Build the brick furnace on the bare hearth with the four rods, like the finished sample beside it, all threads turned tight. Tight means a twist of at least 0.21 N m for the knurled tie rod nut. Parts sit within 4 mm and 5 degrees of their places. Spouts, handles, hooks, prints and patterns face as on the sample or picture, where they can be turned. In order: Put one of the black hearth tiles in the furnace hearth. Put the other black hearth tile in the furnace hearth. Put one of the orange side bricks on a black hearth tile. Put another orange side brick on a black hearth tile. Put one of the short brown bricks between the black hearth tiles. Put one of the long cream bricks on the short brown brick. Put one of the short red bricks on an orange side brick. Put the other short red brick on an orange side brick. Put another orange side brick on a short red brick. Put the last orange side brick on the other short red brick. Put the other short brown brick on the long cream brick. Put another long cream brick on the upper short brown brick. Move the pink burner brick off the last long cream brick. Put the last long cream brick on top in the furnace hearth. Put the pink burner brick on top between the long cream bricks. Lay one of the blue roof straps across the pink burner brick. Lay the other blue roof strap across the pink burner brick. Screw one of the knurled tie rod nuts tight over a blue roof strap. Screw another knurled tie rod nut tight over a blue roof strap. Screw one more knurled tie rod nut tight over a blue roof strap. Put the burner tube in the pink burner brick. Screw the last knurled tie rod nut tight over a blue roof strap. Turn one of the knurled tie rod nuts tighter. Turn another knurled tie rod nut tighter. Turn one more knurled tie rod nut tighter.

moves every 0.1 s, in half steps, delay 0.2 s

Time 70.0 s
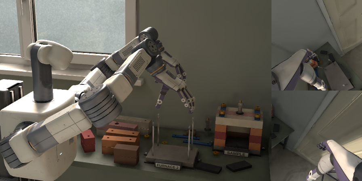C517 R536620585500600500596500474096t515488623i521606624m504606625r487607622l472604602e477595519 L540626685500600500404500526096t515512623i521394624m504394625r487393622l472396602e462625731

hold
R500496500 L500496500
R500486500e500486500 L500486500e500486500
R500470500e500470500 L500470500e500470500
R500456500e500456500 L500456500e500456500
R498446499e499450502 L500446500e498446499
R500442500e498448503 L500444500e498444499
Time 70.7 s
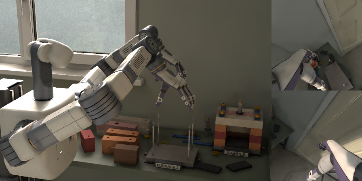C517 R536618585500600500596500474096t515488623i521606624m504606625r487607622l472604602e477593519 L540624685500600500404500526096t515512623i521394624m504394625r487393622l472396602e462622731

R500448500e499452502 L500450500e498450499
R500456500e500456500 L500454500e500456500
R500458500e500456500 L500456500e500456500
R500458500e500458500 L500458500e500458500
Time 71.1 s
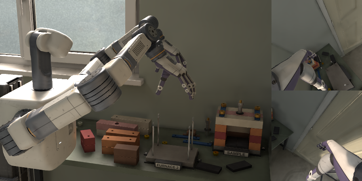C517 R536607585500600500596500474096t515488623i521606624m504606625r487607622l472604602e476583519 L540613685500600500404500526096t515512623i521394624m504394625r487393622l472396602e462611731

R500458500e500458500 L500458500e500460500
R500460500e500458500 L500458500e500460500
R500460500e501460498 L500460500e500460500
R500458500e501458498 L500460500e500458500
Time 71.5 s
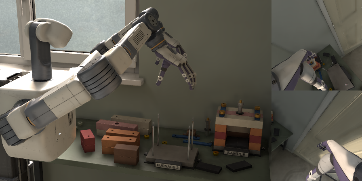C517 R536598585500600500596500474096t515488623i521606624m504606625r487607622l472604602e476574519 L540603685500600500404500526096t515512623i521394624m504394625r487393622l472396602e462603731

R500462500e502458497 L500462500e502462501
R500474500e502466497 L500474500e502474501
hold
hold
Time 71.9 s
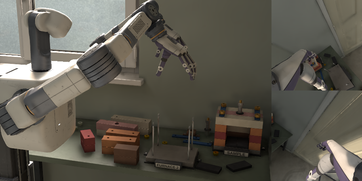C517 R536589585500600500596500474096t515488623i521606624m504606625r487607622l472604602e477566519 L540595685500600500404500526096t515512623i521394624m504394625r487393622l472396602e462594731

hold
L500498500
hold
hold
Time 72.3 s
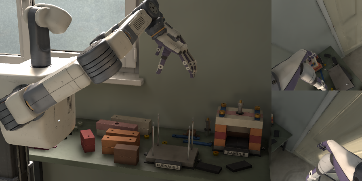C517 R536588585500600500596500474096t515488623i521606624m504606625r487607622l472604602e477564519 L540594685500600500404500526096t515512623i521394624m504394625r487393622l472396602e462593731

B500505500
B500518500
B500531500
B501535500
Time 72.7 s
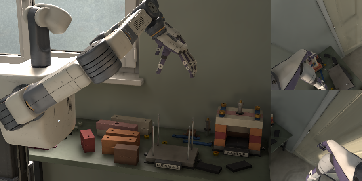C517 R536588585500600500596500474096t515488623i521606624m504606625r487607622l472604602e477564519 L540594685500600500404500526096t515512623i521394624m504394625r487393622l472396602e462593732

B501528500
hold
R497498483
hold
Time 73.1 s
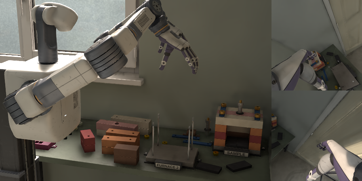C517 R540588600500600500596500474096t515488623i521606624m504606625r487607622l472604602e481564532 L544595700500600499404500526096t515512623i521394624m504394625r487393622l472396602e466593744

hold
hold
hold
hold
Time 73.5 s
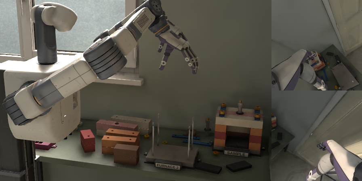C517 R539588595500600501596500473096t515488623i521606624m504606625r487607622l472604602e480564532 L543593696500600501404500526096t515512623i521394624m504394625r487393622l472396602e466593744

hold
hold
hold
hold
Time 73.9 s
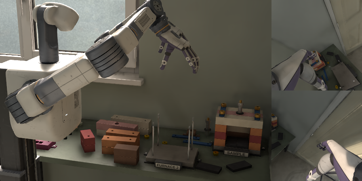C517 R540588599500600500596500474096t515488623i521606624m504606625r487607622l472604602e481564532 L544594699500600500404500526096t515512623i521394624m504394625r487393622l472396602e466593745

hold
L501504506
L502504504497500501500
L504508508496502502500
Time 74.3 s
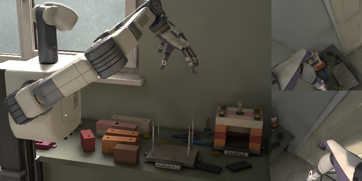C517 R540588598500600500596500474096t515488623i521606624m504606625r487607622l472604602e481564532 L544594698500600500404500526096t515512623i521394624m504394625r487393622l472396602e466593744

L509516515495502504500
L513524523492504504500e498516503
L517532528489504505500e497526505
L521536530487506506500e499530504
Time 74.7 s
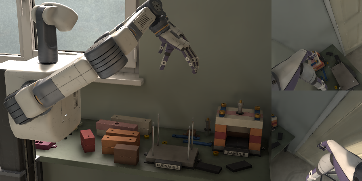C517 R539588597500600500596500474096t515488623i521606624m504606625r487607622l472604602e481564532 L545596700499600498404499527096t515512623i521394624m504394625r487393622l472396602e467595745

L523544527486508507500e509538501
L527550525486510507500e512540500
L531560523484512506500
Re498500499 L536566519482514505500e518546495
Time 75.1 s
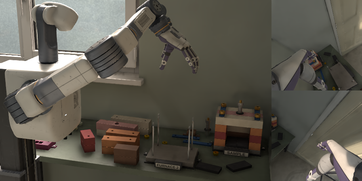C517 R539588598500600500596500474096t515488623i521606624m504606625r487607622l472604602e481563532 L548603705494599489405498531096t515512623i521394624m504394625r487393622l472396602e467601745

Re498500499 L540570512482516505500e524546492
L542570501483516503500e532544488
L547576490486518503500e537544484
L549580480486522503500e543542478
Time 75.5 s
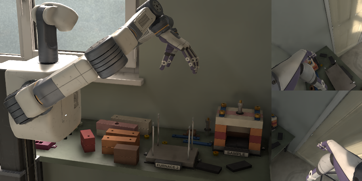C517 R539588598500600500596500474096t515488623i521606624m504606625r487607622l472604602e480564532 L555615709489597478409498540096t515512623i521394624m504394625r487393622l472396602e470610745

L551578469487524501500e548536474
L554576461488524500500e550528471
L554570454492524497500e552522467
L554562447496524495500e555514464
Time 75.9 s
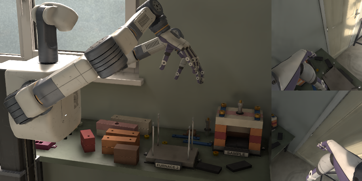C517 R539588598500600500596500474096t515488623i521606624m504606625r487607622l472604602e480563532 L564631705483594470416501554096t515512623i521394624m504394625r487393622l472396602e479619740

L553556441497526493500e557506461
L554548440501524491500e558496459
L550538442504524491500e557492456
L550530446508524488500e556484455
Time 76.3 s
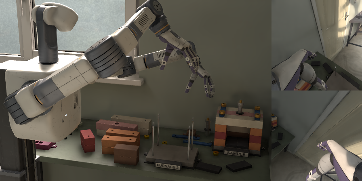C517 R539588598500600500596500474096t515488623i521606624m504606625r487607622l472604602e480563532 L575644695480593470426506567096t515512623i521394624m504394625r487393622l472396602e491622733

L546522451510522488500e550480456
L545512457512520486500e546472459
L543504464512518486500e541468460
L540496471514516485500e537466462
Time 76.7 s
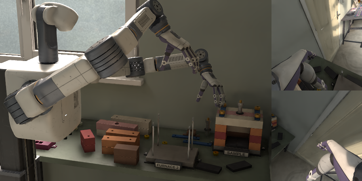C517 R540588598500600500596500474096t515488623i521606624m504606625r487607622l472604602e480563532 L585650684482596477439508579096t515512623i521394624m504394625r487393622l472396602e502619724

L536492478514514485500e532468466
L534486484514512485500e524466470
L530484491513510487500e522468474
Re500502500 L526482493513510487500e518470476
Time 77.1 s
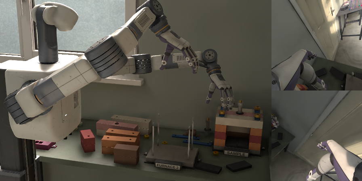C517 R539588598500600500596500474096t515488623i521606624m504606625r487607622l472604602e480563532 L594650678489599488449505586096t515512623i521394624m504394625r487393622l472396602e509613716

L522484495511508490500e511474479
L517486499510506492500e508480484
L512488500506504494500e508484488
L507492500503502495500
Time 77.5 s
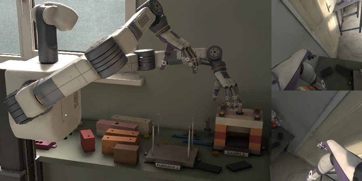C517 R539588598500600500596500474096t515488623i521606624m504606625r487607622l472604602e481563532 L599647677497600497456502590096t515512623i521394624m504394625r487393622l472396602e513607711

hold
hold
hold
hold
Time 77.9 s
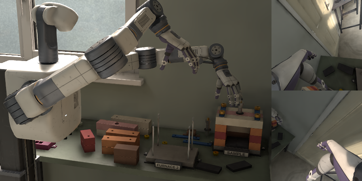C517 R540588598500600500596500474096t515488623i521606624m504606625r487607622l472604602e480564532 L601645677500600500457500590096t515512623i521394624m504394625r487393622l472396602e514605710

Lr500501500
Li501500500m501500500r500518501l500505503
Li502500500r501547490l503533506
Li502500500m502500500r502562461l507560489
Lr502544450l507557460
Lr502518458l502529455
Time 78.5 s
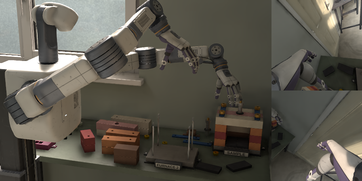C517 R539588598500600500596500474096t515488623i521606624m504606625r487607622l472604602e480564532 L601645677500600500457500590096t515512623i522395624m505394625r488415622l473406607e514605710

hold
Ll500499489
L500502500t500496501i501506501m500505500r500500497l501500495
L502518497502500497500t500488501i501515501m500512500
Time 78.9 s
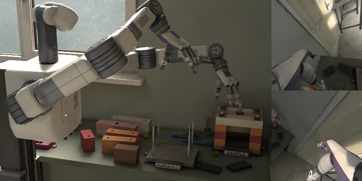C517 R539588598500600500596500474096t515488623i521606624m504606625r487607622l472604602e480564532 L601645677500600500457500590096t515512623i523394624m506394625r490460569l478461564e514605710

L508540491504500493500i500514501m500512500
L513570484506500487500t500487500i500511500m500512500
L518592480508500484500t500489500i500504500m500511500
L520608477509500479500t500494500i500504500m500505500e496540507
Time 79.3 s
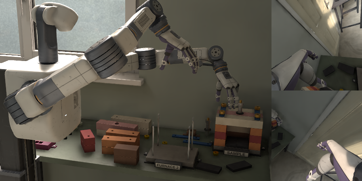C517 R539588598500600500596500474096t515488623i521606624m504606625r487607622l472604602e480564532 L602649676502600501457500590081t515502624i524408626m506404625r490460566l479461560e514606710

L521612475510500478500i500499500m500501500e500540500
L519612474510500478500t500492500i500504500m500502500r500500499e498544496
L519612474510500478500t500498500i500502500r499500500e503548488
L520614473510500478500t500492500i500504500m500505500r500500499e506550480
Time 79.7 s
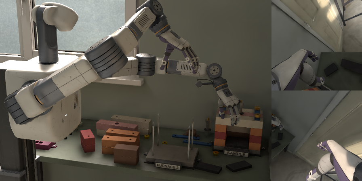C517 R540588598500600500596500474096t515488623i521606624m504606625r487607622l472604602e480564532 L606666673513599506457500590065t515493624i524413626m506413625r490460566l479461559e513614711

L521612475510500478500t500502500i500501500m500501500r500500501e508552474
L520610477509500479500e508554467
L515604481508500484500i500499500
L509584489505500489500
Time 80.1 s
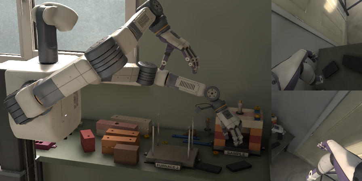C517 R539588598500600500596500474096t515488623i521606624m504606625r487607622l472604602e480564532 L611691667529595514457500590056t515487624i524416626m506416625r490460566l479461559e514624707

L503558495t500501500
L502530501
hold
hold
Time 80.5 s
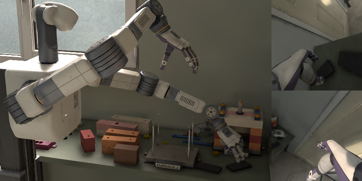C517 R540588598500600500596500474096t515488623i521606624m504606625r487607622l472604602e481563532 L613708665537591518457500590060t515491624i524415626m506415625r490460566l479461559e515634701

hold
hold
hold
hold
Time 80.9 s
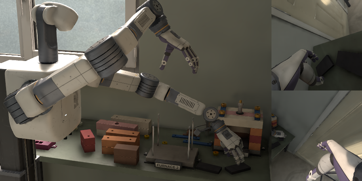C517 R539588598500600500596500474096t515488623i521606624m504606625r487607622l472604602e481563532 L613710665537591517457500590061t515491624i524415626m506415625r490460566l479461559e515635700

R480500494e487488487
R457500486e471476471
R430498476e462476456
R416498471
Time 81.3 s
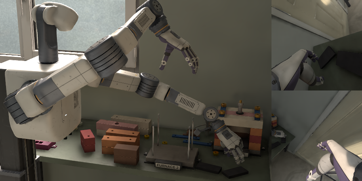C517 R538588597500600500596500474096t515488623i521606624m504606625r487607622l472604602e480563531 L614710665537591517457500590061t515491624i524415626m506415625r490460566l479461559e515635700

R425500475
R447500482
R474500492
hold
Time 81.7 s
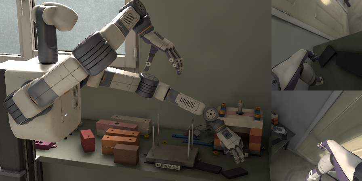C517 R525588593501600500596500474096t515488623i521606624m504606625r487607622l472604602e473559522 L613709665537591517457500590061t515491624i524415626m506415625r490460566l479461559e515635700

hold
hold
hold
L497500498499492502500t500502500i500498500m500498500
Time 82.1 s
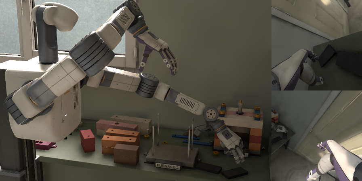C517 R520588592500600500596500474096t515488623i521606624m504606625r487607622l472604602e472559520 L613710665537591517457500590061t515491624i524415626m506415625r490460566l479461559e515635700

L494500498498484503500
L489498498498474503500t500502500
L486496500497466505500
L482496498494460506500e512446508
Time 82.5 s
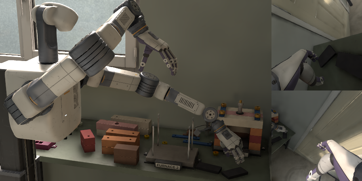C517 R521588591500600500596500474096t515488623i521606624m504606625r487607622l472604602e472559520 L613710665535592519452500588063t515492624i524414626m506414625r490460566l479461559e515634701

L483498501494458506500e511446502
L482498498494458506500
L482500498492458504500
R500500500 L481498500492458504500
